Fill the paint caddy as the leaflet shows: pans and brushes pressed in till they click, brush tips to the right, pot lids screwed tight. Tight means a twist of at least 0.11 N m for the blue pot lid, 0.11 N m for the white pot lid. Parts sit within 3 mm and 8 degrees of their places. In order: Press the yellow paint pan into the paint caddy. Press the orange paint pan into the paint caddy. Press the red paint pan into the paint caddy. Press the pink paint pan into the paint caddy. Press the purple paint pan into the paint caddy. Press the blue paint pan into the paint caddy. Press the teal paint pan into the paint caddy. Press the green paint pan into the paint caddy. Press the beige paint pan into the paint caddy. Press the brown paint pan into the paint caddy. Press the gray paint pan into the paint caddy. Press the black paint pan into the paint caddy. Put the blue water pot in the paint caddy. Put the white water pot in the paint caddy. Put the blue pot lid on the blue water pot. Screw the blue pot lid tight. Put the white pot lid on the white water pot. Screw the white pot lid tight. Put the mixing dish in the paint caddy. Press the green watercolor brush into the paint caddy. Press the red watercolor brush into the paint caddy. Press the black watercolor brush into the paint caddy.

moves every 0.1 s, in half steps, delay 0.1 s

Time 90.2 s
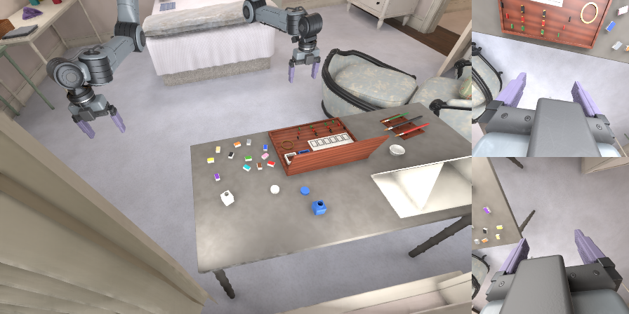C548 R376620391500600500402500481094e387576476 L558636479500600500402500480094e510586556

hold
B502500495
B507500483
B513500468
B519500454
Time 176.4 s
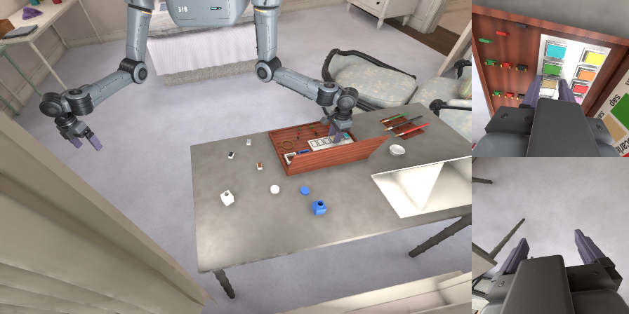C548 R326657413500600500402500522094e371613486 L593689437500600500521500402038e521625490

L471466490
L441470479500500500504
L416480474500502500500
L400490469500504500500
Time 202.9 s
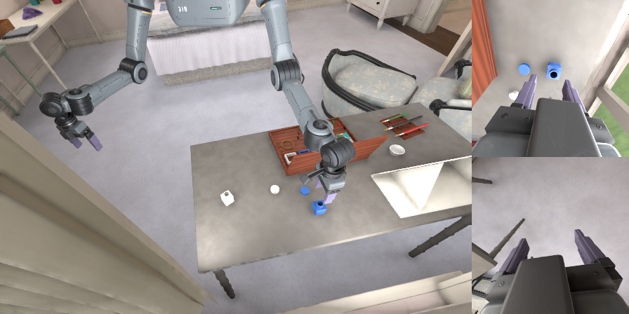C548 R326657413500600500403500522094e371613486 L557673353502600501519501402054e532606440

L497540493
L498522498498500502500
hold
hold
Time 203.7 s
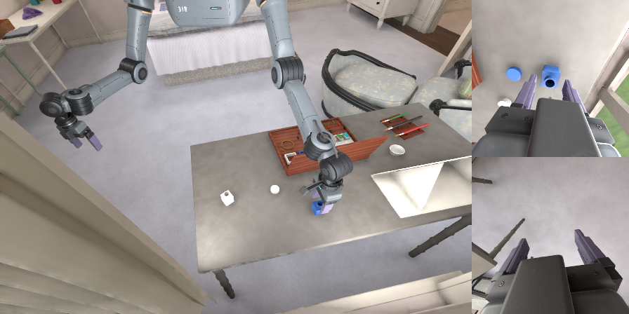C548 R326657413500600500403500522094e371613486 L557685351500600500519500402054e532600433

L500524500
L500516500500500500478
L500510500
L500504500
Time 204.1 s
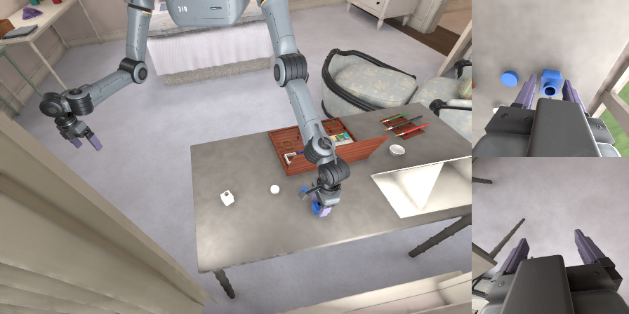C548 R326657413500600500402500522094e371613486 L557691351500600500519500402054e533596429

hold
hold
hold
hold
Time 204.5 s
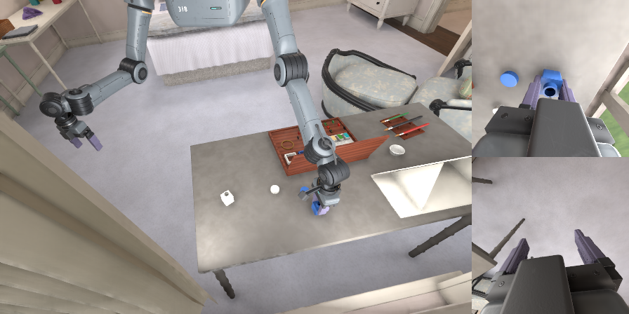C548 R326657413500600500402500522094e371613486 L557691351500600500519500402038e534596429

L500486500500500500490
L498470502500500500490
L477458511500500500490
L452450523
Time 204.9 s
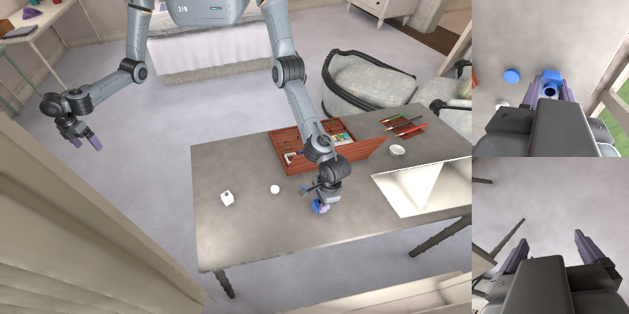C548 R326657413500600500402500522094e371613486 L557687351500600500519500402038e532599431

L431450534
L421454544
L419458552
L424464559
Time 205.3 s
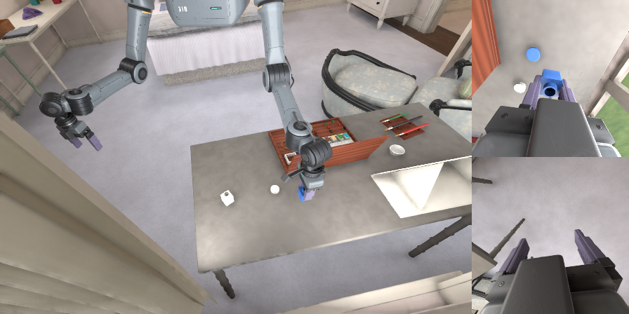C548 R326657413500600500403500522094e371613486 L541675359500600499519499402038e525612446

L430468567502498500500
L435472574
L449480585e507530583
L463486594
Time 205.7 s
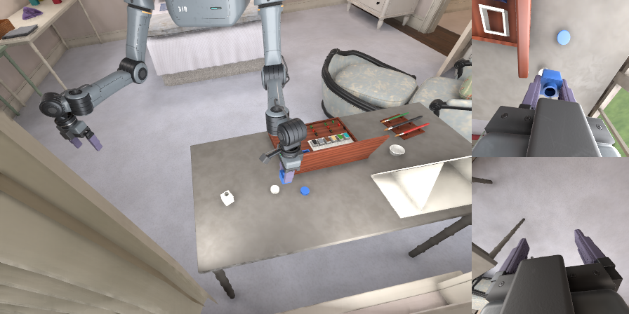C548 R326657413500600500403500522094e371613486 L526668375500600499520499402038e524620461

L485494601
L505500599
L533506593502498500500
L556512583
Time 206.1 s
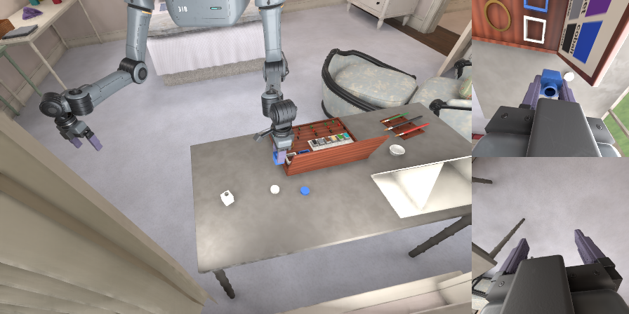C548 R326657413500600500402500522094e371613486 L525667396500600499520499402038e527624482

L572516566
L583520551
L590522538
L590526529
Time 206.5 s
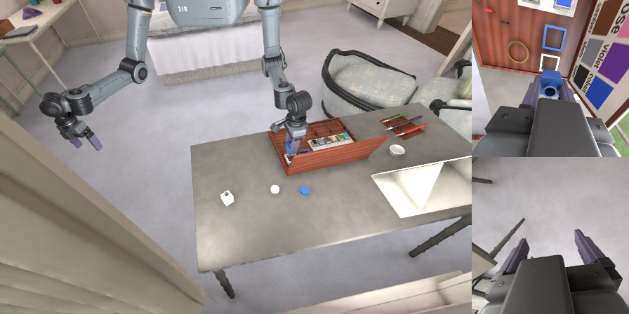C548 R326657413500600500403500522094e371613486 L542671410499600500521500402038e526625497

L575530520
L557532512
L530530504
L510526500
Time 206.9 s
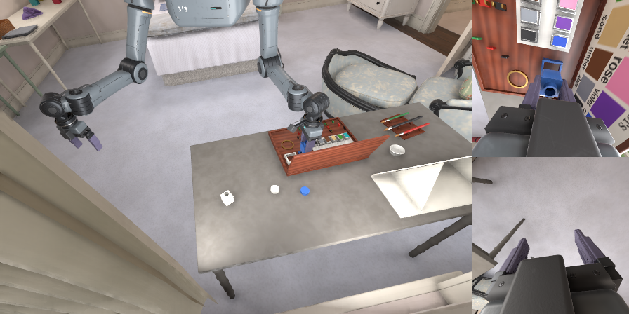C548 R326657413500600500402500522094e371613486 L556677414499600500521500402038e523625497

L500514500
L500504500
hold
L500500498500498500500
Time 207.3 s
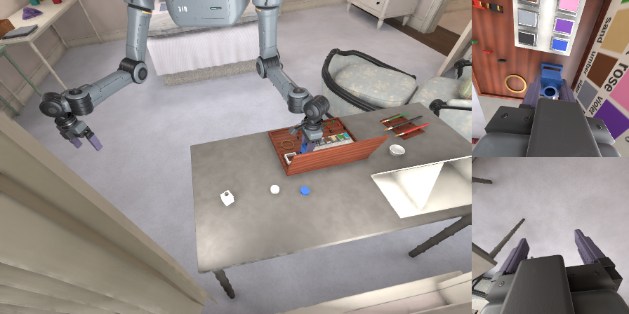C548 R326657413500600500402500522094e371613486 L557680415500600500521500402038e521625496

hold
hold
L500506500
L500514500
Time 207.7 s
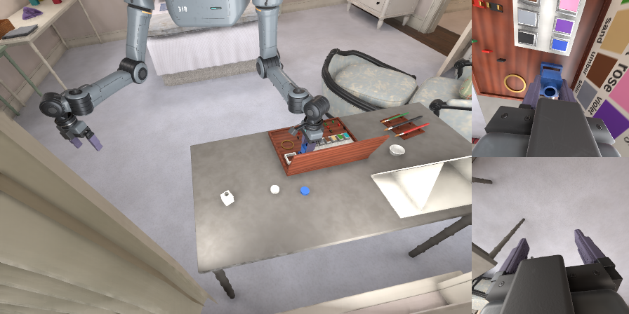C548 R326657413500600500402500522094e371613486 L557680414500600500521500402038e521625496

L498520500
L498520500
L500518500
L502516500
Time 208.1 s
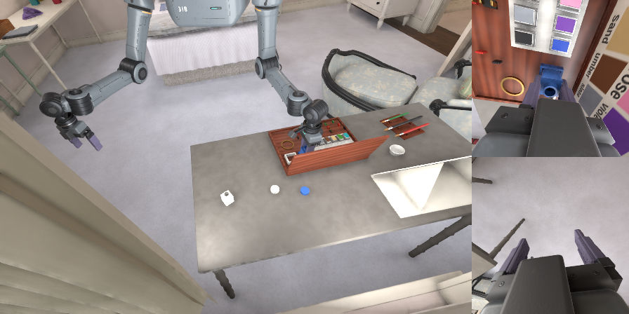C548 R326657413500600500402500522094e371613486 L557684414500600500521500402038e520625495

L500512500
L500510500
hold
hold
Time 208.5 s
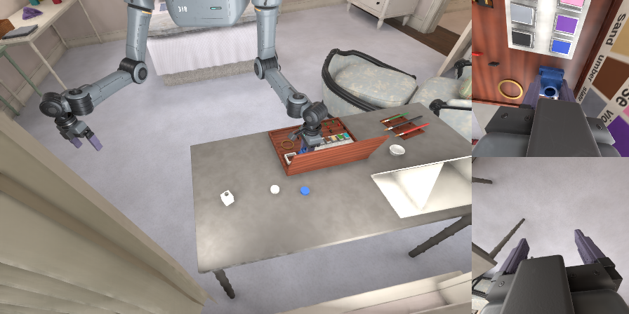C548 R326657413500600500402500522094e371613486 L557687414500600500521500402038e519625495

L500502500500500500515
L500502500500500500511
hold
hold
L500500500
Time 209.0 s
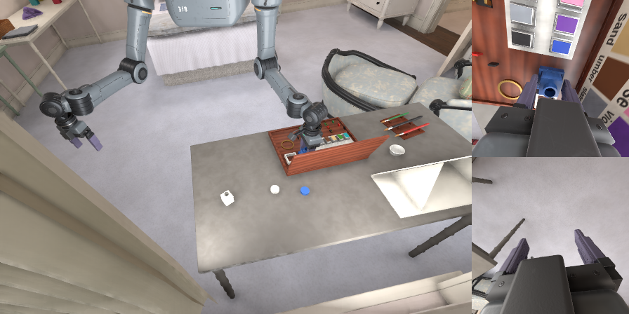C548 R326657413500600500402500522094e371613486 L557687414500600500521500402049e519625494

hold
L500492500
L500478500
L496462499500502500500
L491450496500504500500
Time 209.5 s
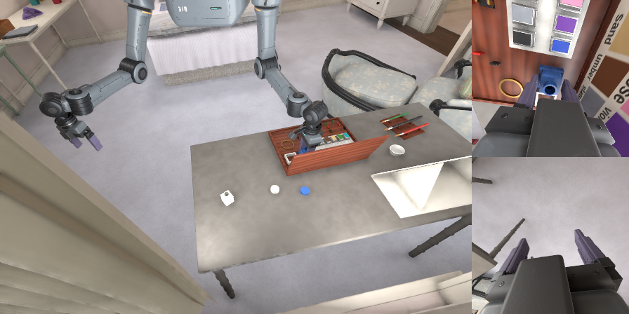C548 R326657413500600500402500522094e371613486 L557685414500600500521500402049e519625495

L470450487498508498500
L440460473498518498500
L418472464498526498506
L407480458498530500500
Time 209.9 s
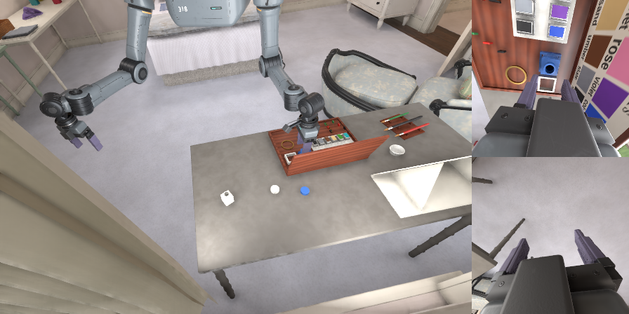C548 R326657413500600500402500522094e371613486 L550675411501600499514499401049e524625497

L405488457498534500500
L407494458498536502500
L411498458500536502500
L413502457500538500500
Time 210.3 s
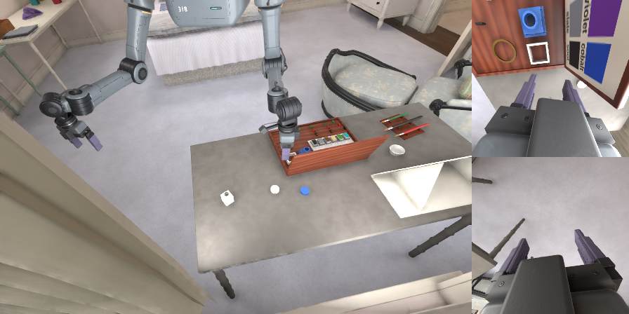C548 R326657413500600500402500522094e371613486 L529672402502600498488498401055e526625492

L418504454500538500500
L420508454500536502500
L420512452500536502500
L421514450500538500500
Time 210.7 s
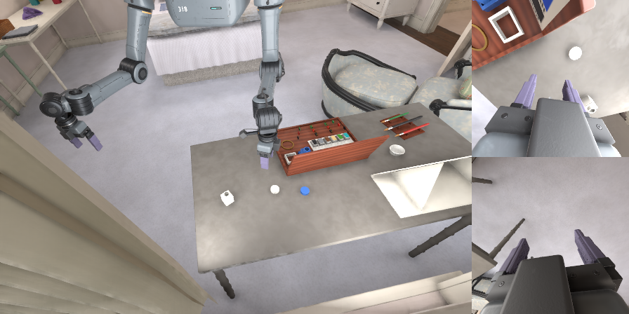C548 R326657413500600500402500522094e371613486 L511673392501600498461498408055e522625482

L421514446500536500500
L420514444500536500500
L416514441502536500500
L418516442504532501500
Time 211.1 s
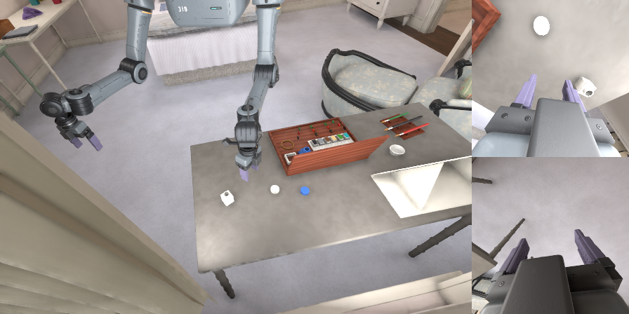C548 R326657413500600500402500522094e371613486 L493676380501600498436499423055e515622469

L424514445502528500500
L436512454500522500500
L452510465500514502500
L468506477500508502500
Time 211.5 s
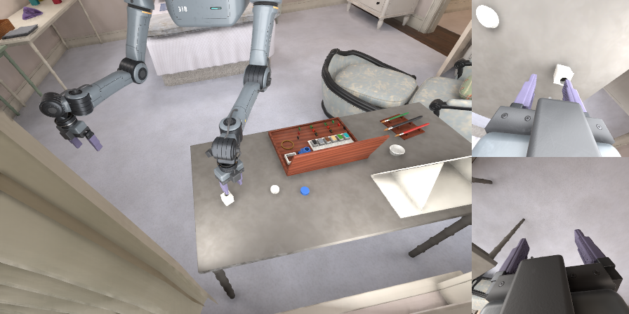C548 R326657413500600500402500522094e371613486 L476679368501600500421501438055e505615453

L483502486
hold
hold
L502502500500500500500
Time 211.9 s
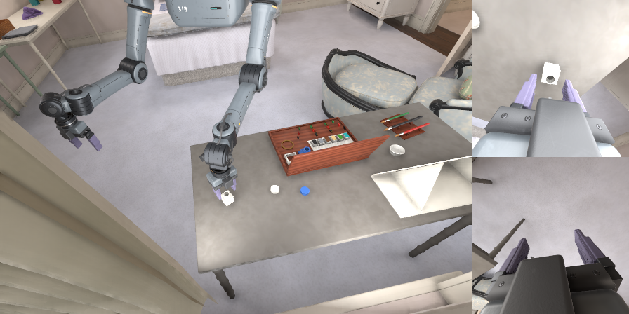C548 R326657413500600500402500522094e371613486 L471680365500600500419500441055e502612449

hold
L500500500
L500508500500502500500
L500528500500504500500
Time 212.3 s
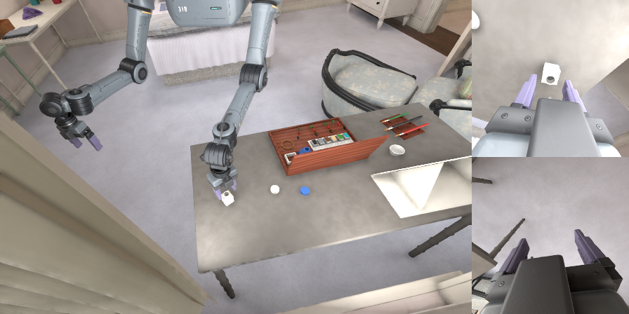C548 R326657413500600500403500522094e371613486 L472680365500600500419500441055e502612449

L498538498
L498538500
L498530500
L500520500
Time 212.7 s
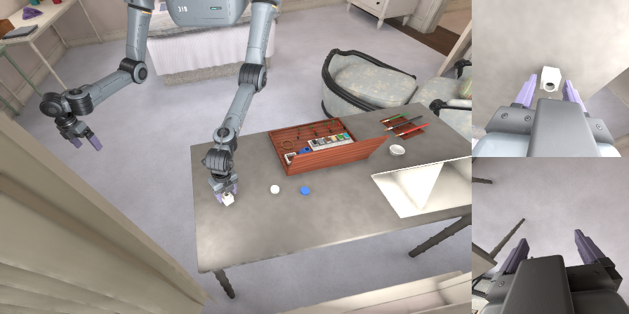C548 R326657413500600500402500522094e371613486 L471687365500600500418500443055e501610447

L500512500500500500477
L500506500
L500502500
hold
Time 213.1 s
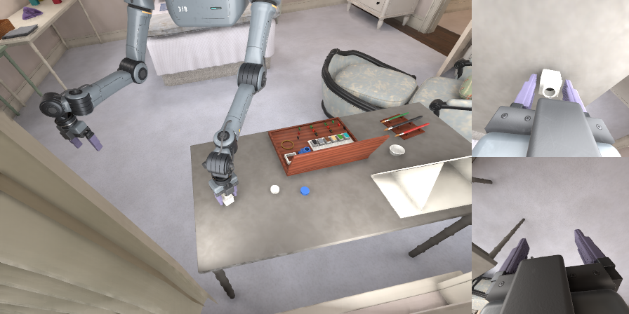C548 R326657413500600500402500522094e371613486 L471691365500600500418500443055e501610446

hold
hold
hold
L502486500500500500490
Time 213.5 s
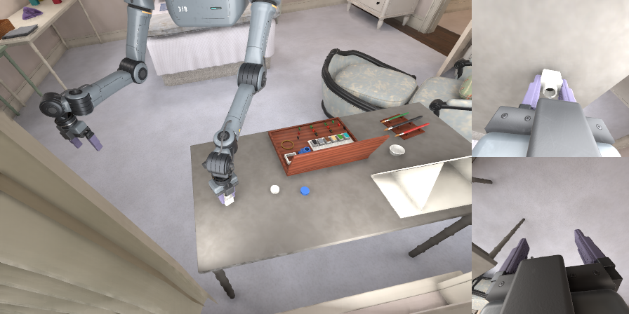C548 R326657413500600500402500522094e371613486 L471691365500600500418500443038e501610446

L505470503500500500490
L525464516500504500490
L548466533500506500500
L572472548500510500500
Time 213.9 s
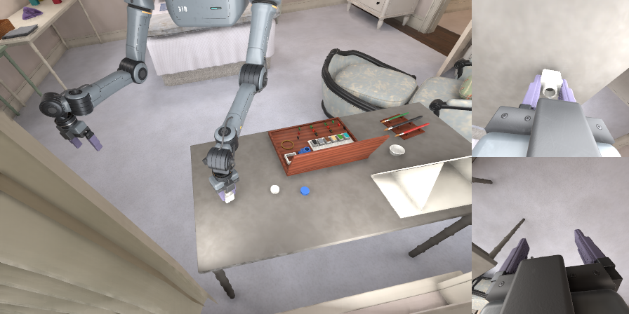C548 R326657412500600500403500522094e371613486 L474685366500600500417500444037e503613450

L582478556500512498500
L587482560500514498500
L588482558500516500500
L590482558500516500500
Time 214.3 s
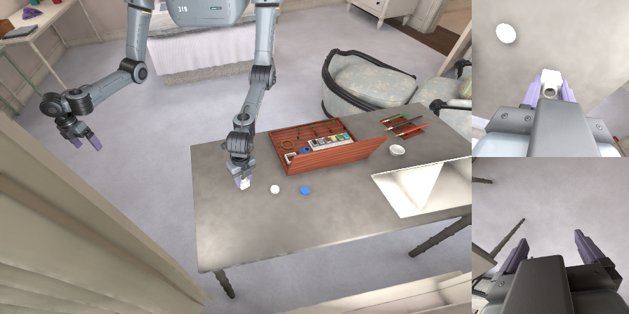C548 R326657413500600500402500522094e371613486 L490680378500600499413500451037e513621466

L588482558500516498500
L588482556502516498500
L589484554502516498500
L588488556500516498500
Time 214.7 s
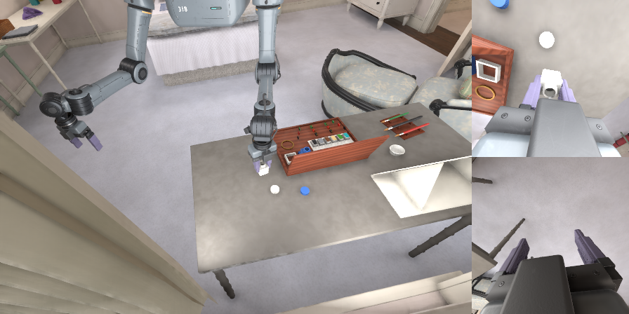C548 R326657413500600500402500522094e371613486 L510675390500600499407500463037e518624481

L588494558500516498500e491502551
L586500559502514500500e483500543
L582504556502512500500e482500537
L570514546502508500500e488500528
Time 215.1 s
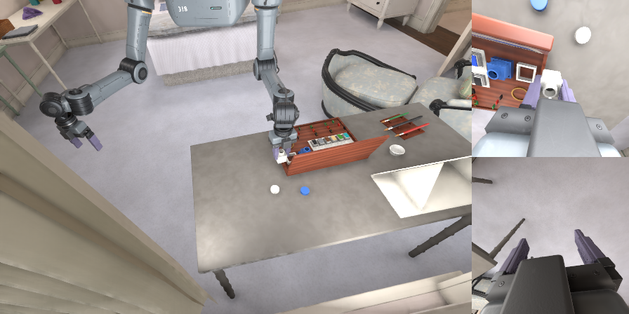C548 R326657413500600500403500522094e371613486 L530674403500600500403500474037e516625492

L554522536500506500500
L531524519
L509524506500500500500
L500516500
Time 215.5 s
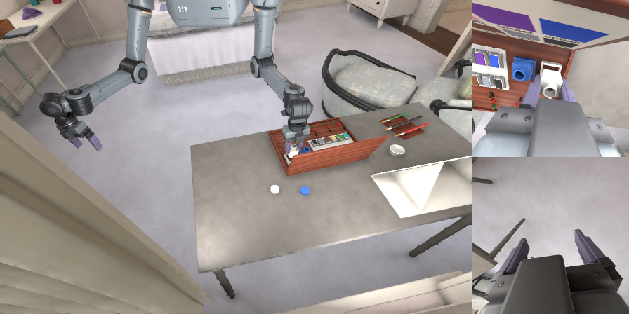C548 R326657413500600500402500522094e371613486 L542678411500600500402500479037e514625497

hold
hold
hold
L500506500
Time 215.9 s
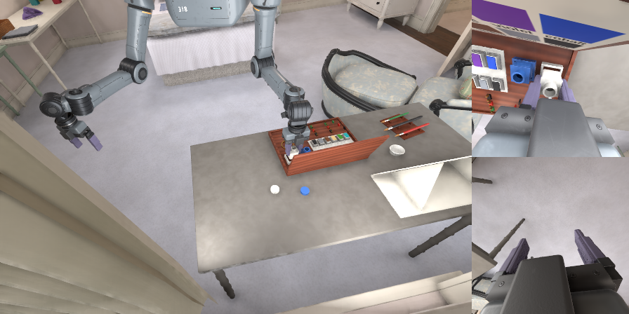C548 R326657413500600500402500522094e371613486 L542680411500600500402500479037e515625497

L500514500
L500520500
L500520500
L500518500
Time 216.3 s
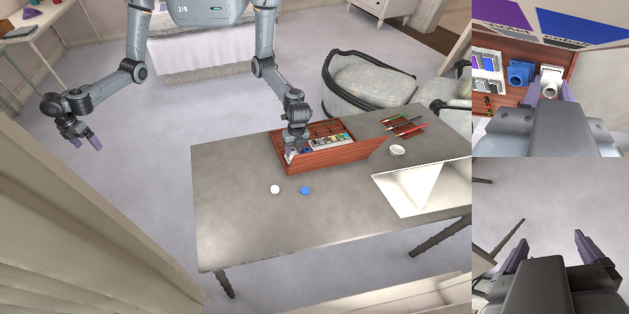C548 R326657413500600500402500522094e371613486 L542683411500600500402500479037e516625497

L500516500
L500512500
L500508500
hold
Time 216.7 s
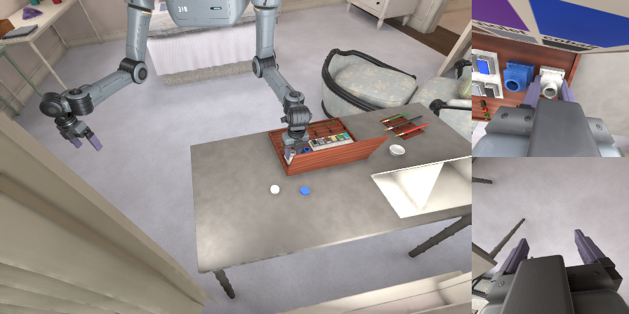C548 R326657413500600500402500522094e371613486 L542686411500600500402500479037e517625498

L500502500
hold
hold
L500502500500500500514
L500502500500500500511
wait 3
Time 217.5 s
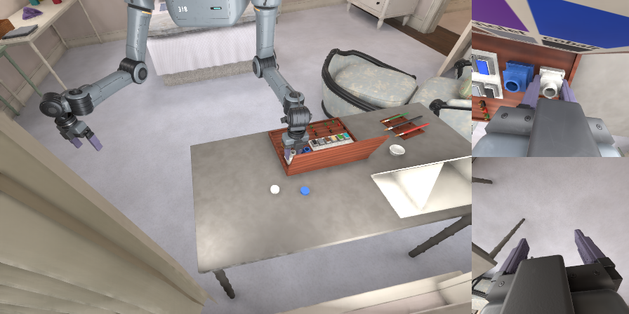C548 R326657413500600500402500522094e371613486 L542687411500600500402500478047e517625497

hold
L500492500
L500476500
L497458497500496500500
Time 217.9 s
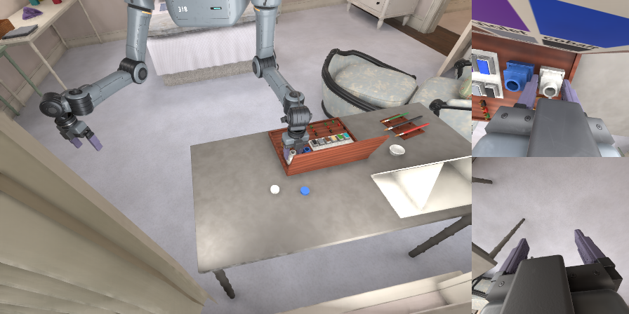C548 R326657413500600500402500522094e371613486 L542686411500600500402500479048e517625497

L491442492498488500500
L487444485497480497500
L481458475495470497500
L478472471495464497500
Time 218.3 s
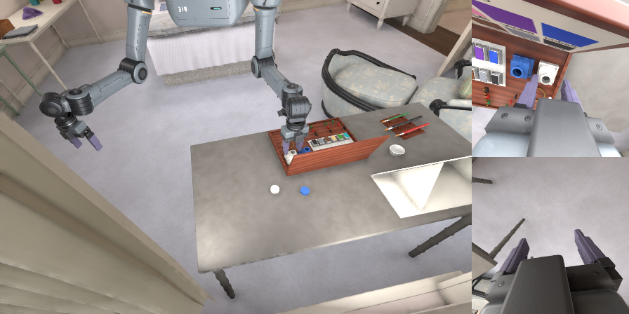C548 R326657413500600500403500522094e371613486 L539674409501600498406501467048e515625497

L476478470494462499500
L478482471494462499500
L478484471494462499500
L480486471492462498500
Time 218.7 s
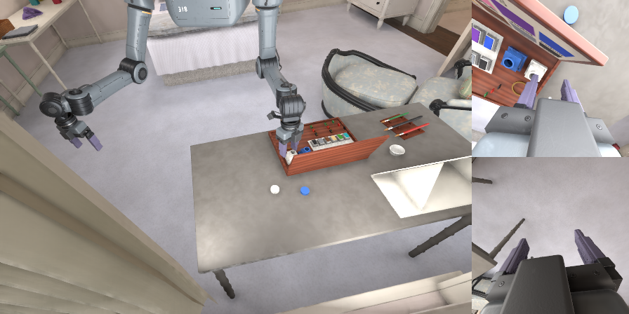C548 R326657413500600500402500522094e371613486 L534670402504600494419500441048e520625495

L480488471492462498500
L482490472494464501500
L484490470496462501500
L484492470496462501500
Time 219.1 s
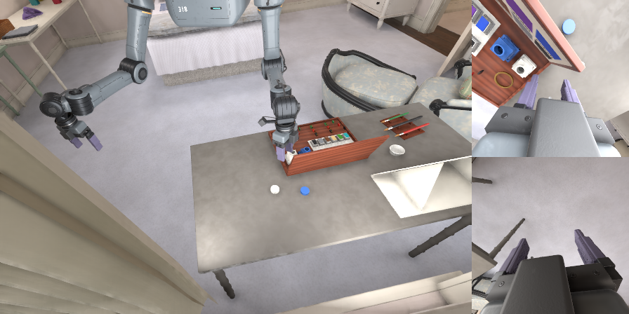C548 R326657413500600500402500522094e371613486 L530667396507599491440497420048e525625491

L485492472496462501500
L487492473498462500500
L487492473498462500500
L490492471498462500500
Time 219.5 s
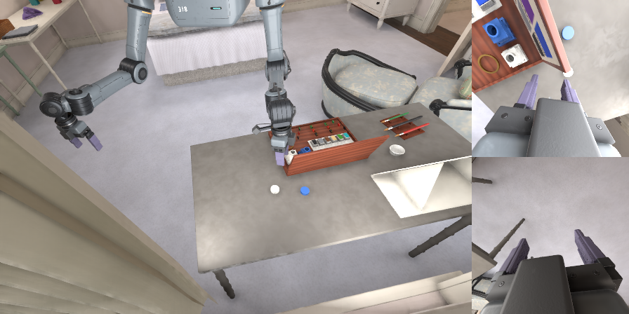C548 R326657413500600500403500522094e371613486 L527665389510599491466495406048e530624484

L492494472498462500500
L492494472498462500500
L494494470498462502500
L496494471498462502500
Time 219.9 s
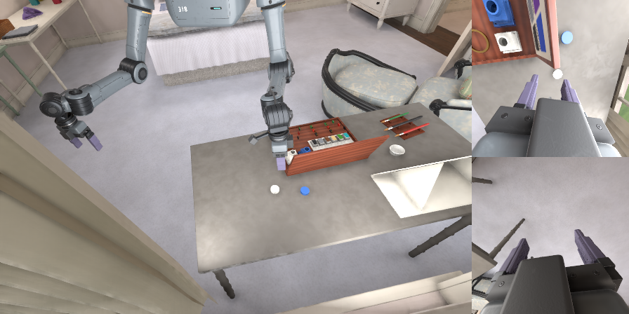C548 R326657413500600500402500522094e371613486 L525664383512599493495494400048e532623476

L498494471498464500500
L502494472498464498500
L504496472500462500500
L506496471500462500500
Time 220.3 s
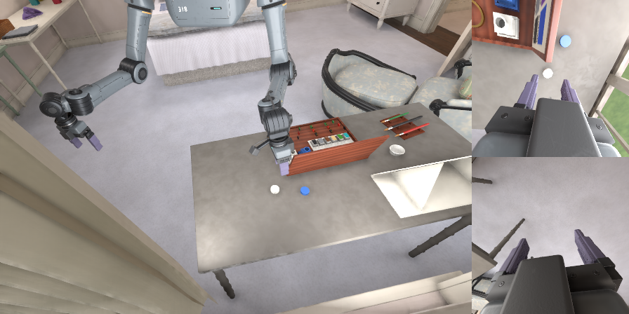C548 R326657413500600500402500522094e371613486 L525663377514599496524492403048e533621467

L510496471498462500500
L516496475498462500500
L519498479500462500500
L522498482500462500500
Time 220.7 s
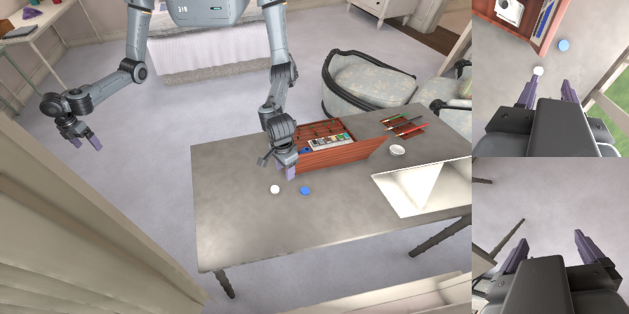C548 R326657413500600500402500522094e371613486 L528662371515599500551492414048e533618459

L525500487500462500500
L530502492500462500500
L531502496502462498500
L531504500502462498500
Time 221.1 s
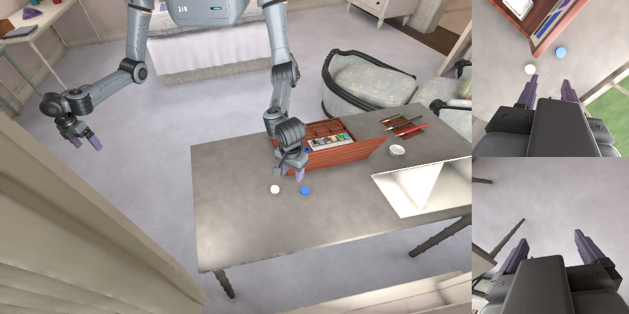C548 R326657413500600500402500522094e371613486 L534662368514599504574492433048e533615453

L530506502502462500500
L532510505504462501500
L531512507504462499500
L529516506504462499500
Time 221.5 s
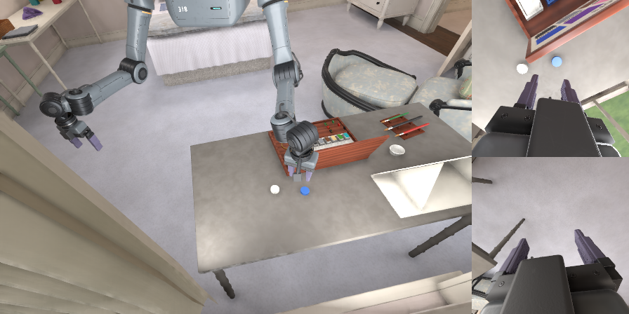C548 R326657413500600500403500522094e371613486 L541664369512599511590494458048e535613450

L527522508504462501500
L523528507504462501500
L519532506506464501500
L515536507505464503500
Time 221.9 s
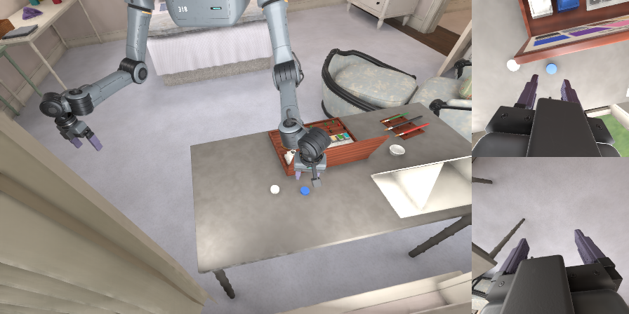C548 R326657413500600500402500522094e371613486 L546669371507598517599495486048e534611447

L513538505501462504500
L509542504501464504500e480494488
L503540503501472504500e481492486
L503536503502480502500e484492486
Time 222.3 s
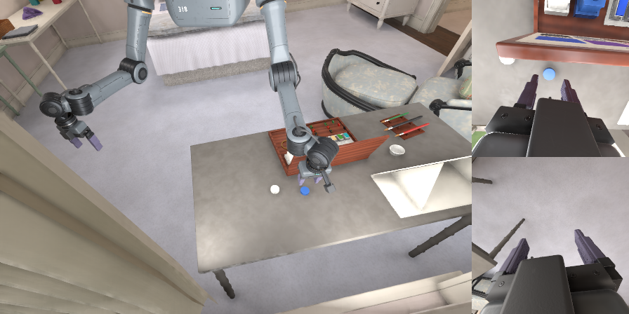C548 R326657413500600500402500522094e371613486 L549678372498598521599499513048e530609443

L502530500e488494489
L500522500500498500500
hold
L500500500498500500500
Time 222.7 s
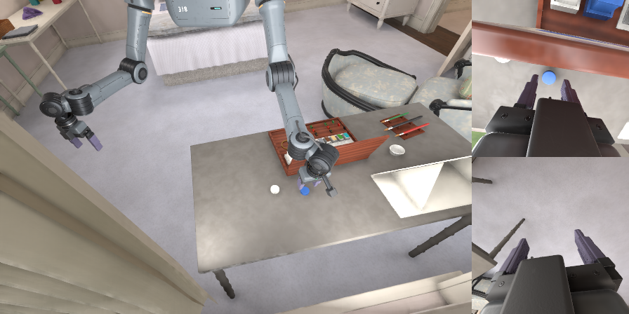C548 R326657413500600500402500522094e371613486 L549684372496598521598500520048e527607440

hold
hold
L500518498
L498536498
